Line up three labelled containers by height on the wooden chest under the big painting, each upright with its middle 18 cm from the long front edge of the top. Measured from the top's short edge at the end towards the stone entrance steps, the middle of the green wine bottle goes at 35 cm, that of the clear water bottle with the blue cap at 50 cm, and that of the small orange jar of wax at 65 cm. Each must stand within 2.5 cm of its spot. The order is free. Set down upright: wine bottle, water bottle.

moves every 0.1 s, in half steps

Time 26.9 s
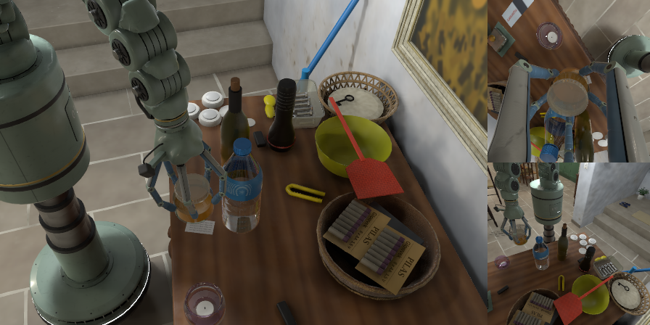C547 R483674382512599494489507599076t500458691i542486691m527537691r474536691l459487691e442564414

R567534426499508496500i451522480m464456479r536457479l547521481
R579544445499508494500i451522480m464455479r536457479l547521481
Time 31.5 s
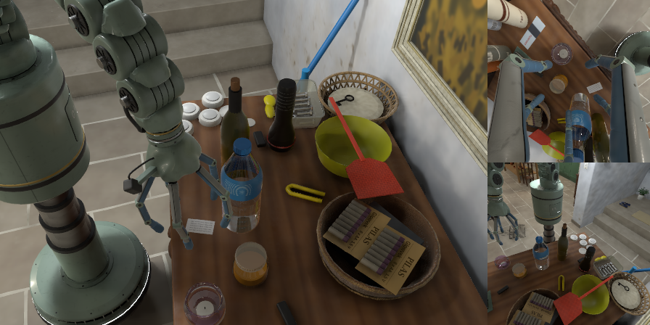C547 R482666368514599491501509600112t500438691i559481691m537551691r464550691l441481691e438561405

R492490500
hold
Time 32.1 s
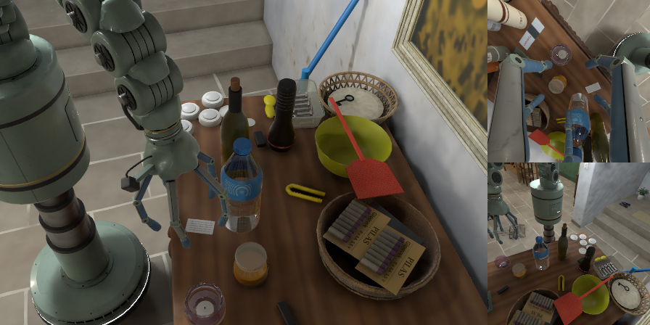C547 R481665368513599492501508600112t500438691i559481691m537551691r464550691l441481691e438560405

hold
hold
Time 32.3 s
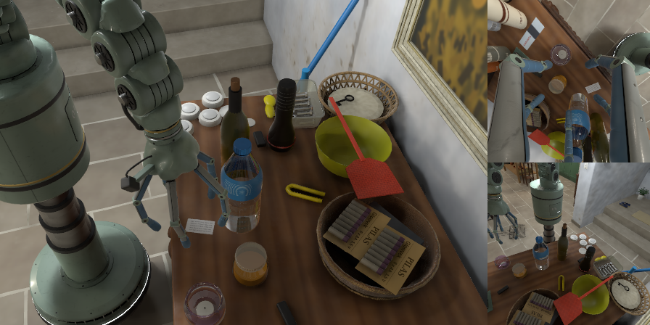C547 R481665368513599492501508600112t500438691i559481691m537551691r464550691l441481691e438560405

hold
hold
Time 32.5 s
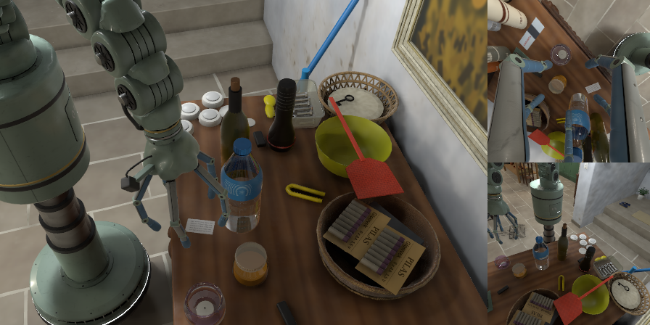C547 R481665368513599492501508600112t500438691i559481691m537551691r464550691l441481691e438560405

done
